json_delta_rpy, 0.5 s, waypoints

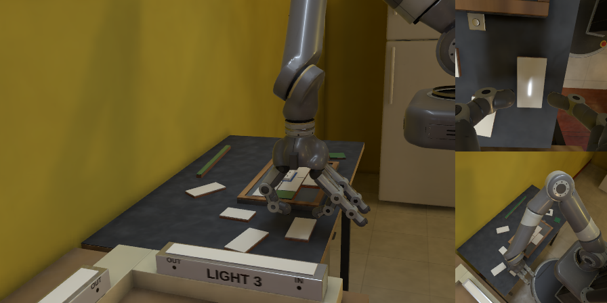R 340 289 40, -1 -1 -100, -99 -11 1, 45, tips 0 -35 158, 30 125 157, 0 33 160, -30 124 157. Base. Camera 50 1175 462, 44 -85 -29, -89 -45 -5

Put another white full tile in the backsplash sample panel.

{"arm": {"position": {"x": 0.0, "y": -1.6, "z": -30.2}, "rotation": {"roll": 0.5, "pitch": 0.0, "yaw": -0.1}, "grip": 0.30, "thumb": {"thumb_x": 0.0, "thumb_y": -0.3, "thumb_z": 0.1}, "index": {"index_x": 0.0, "index_y": 0.1, "index_z": 0.2}, "middle": {"middle_x": 0.0, "middle_y": 0.0, "middle_z": -0.1}, "ring": {"ring_x": 0.0, "ring_y": 0.2, "ring_z": 0.0}}}
